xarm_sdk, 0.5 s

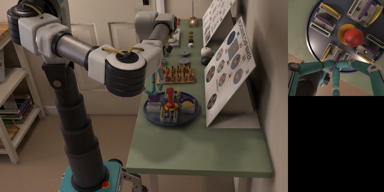R 372 -50 948, 0 0 -100, -6 -100 0, 2, tips 0 -9 200, 5 3 199, -6 3 200. Base. Camera 498 -1119 1680, -12 81 -57, 99 9 -9
arm.set_servo_cartesian([372.2, -50.4, 948.1, -179.9, 0.1, -3.4])
arm.set_gripper_position(9)
arm.move_thumb(0.0, -9.1, 199.7)
arm.move_index(5.0, 3.4, 199.3)
arm.move_middle(-5.9, 3.4, 199.6)
base.move(0.0, 0.0, 0.0)

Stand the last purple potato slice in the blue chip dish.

arm.set_servo_cartesian([371.3, -49.6, 922.7, -179.9, 0.2, -3.4])
arm.set_gripper_position(0)
arm.move_thumb(0.0, -2.4, 197.5)
arm.move_index(0.9, -2.2, 197.2)
arm.move_middle(-1.7, -2.2, 197.6)
base.move(0.0, -0.1, 0.0)
